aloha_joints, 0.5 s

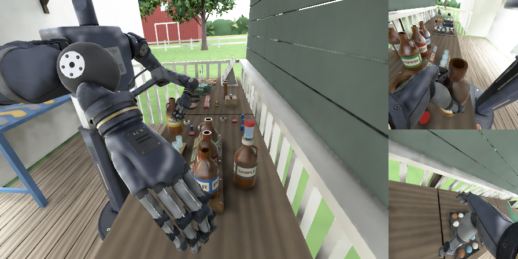R joints 91 65 -90 85 66 -63 44, 630 -440 348, 0 0 -100, 95 -30 0, 96, tips 15 -26 115, 21 120 115, 4 120 116, -13 121 113, -28 116 93. L joints -23 54 1 116 103 -78 -32, 237 235 167, -58 -36 -73, -53 85 0, 83, tips 13 2 125, 21 -96 125, 4 -97 126, -13 -95 121, -27 -93 108. Torso joints 782. Base. Camera 753 -597 583, -37 80 -48, 92 39 -6
[-0.410, 0.936, 0.023, 2.029, 1.798, -1.368, -0.554, 0.87, 0.013, 0.002, 0.125, 0.021, -0.096, 0.125, 0.004, -0.097, 0.126, -0.013, -0.095, 0.121, -0.027, -0.093, 0.108, 1.597, 1.130, -1.576, 1.491, 1.149, -1.093, 0.772, 1.00, 0.015, -0.026, 0.115, 0.021, 0.120, 0.115, 0.004, 0.120, 0.116, -0.013, 0.121, 0.113, -0.028, 0.116, 0.093, 0.782, 0.000, 0.000, 0.000]

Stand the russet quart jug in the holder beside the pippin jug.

[-0.123, 0.870, -0.056, 1.917, 1.720, -1.226, -0.229, 0.71, 0.019, -0.050, 0.121, 0.021, -0.066, 0.125, 0.004, -0.080, 0.125, -0.012, -0.084, 0.122, -0.027, -0.093, 0.108, 1.595, 1.133, -1.577, 1.494, 1.148, -1.090, 0.772, 1.00, 0.015, -0.026, 0.115, 0.021, 0.120, 0.115, 0.004, 0.120, 0.116, -0.013, 0.121, 0.113, -0.028, 0.117, 0.093, 0.783, 0.000, 0.000, 0.001]
